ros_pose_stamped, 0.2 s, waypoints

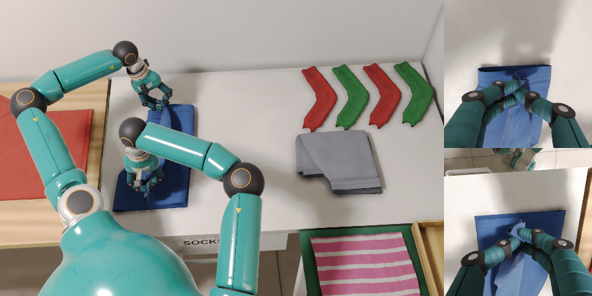R 304 227 95, 1 -1 -100, -69 73 -1, 0, tips 0 -5 142, 12 7 145, -12 8 146. L 556 420 69, 24 -24 -94, 64 -69 34, 0, tips 0 4 142, 12 -7 144, -12 -8 145. Base. Camera -172 -493 1377, 44 40 -80, 65 -76 -2
right_pose: {position: {x: 0.3039, y: 0.2273, z: 0.0948}, orientation: {x: -0.370, y: 0.929, z: -0.004, w: 0.002}}
right_gripper: {position: 0.0000}
right_thumb: {thumb_x: 0.0000, thumb_y: -0.0048, thumb_z: 0.1423}
right_index: {index_x: 0.0115, index_y: 0.0073, index_z: 0.1449}
right_middle: {middle_x: -0.0115, middle_y: 0.0083, middle_z: 0.1456}
left_pose: {position: {x: 0.5559, y: 0.4199, z: 0.0688}, orientation: {x: 0.915, y: 0.363, z: 0.068, w: 0.160}}
left_gripper: {position: 0.0000}
left_thumb: {thumb_x: 0.0000, thumb_y: 0.0043, thumb_z: 0.1415}
left_index: {index_x: 0.0115, index_y: -0.0068, index_z: 0.1443}
left_middle: {middle_x: -0.0115, middle_y: -0.0079, middle_z: 0.1446}
base: {forward: 0.0000, left: 0.0000, turn_left: 0.000}

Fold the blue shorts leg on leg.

right_pose: {position: {x: 0.2985, y: 0.2319, z: 0.0788}, orientation: {x: -0.370, y: 0.929, z: -0.003, w: 0.002}}
right_gripper: {position: 0.0006}
right_thumb: {thumb_x: 0.0000, thumb_y: 0.0109, thumb_z: 0.1337}
right_index: {index_x: 0.0115, index_y: -0.0074, index_z: 0.1378}
right_middle: {middle_x: -0.0115, middle_y: -0.0067, middle_z: 0.1379}
left_pose: {position: {x: 0.5520, y: 0.4247, z: 0.0589}, orientation: {x: 0.914, y: 0.363, z: 0.069, w: 0.169}}
left_thumb: {thumb_x: 0.0000, thumb_y: -0.0094, thumb_z: 0.1335}
left_index: {index_x: 0.0115, index_y: 0.0056, index_z: 0.1383}
left_middle: {middle_x: -0.0115, middle_y: 0.0055, middle_z: 0.1384}
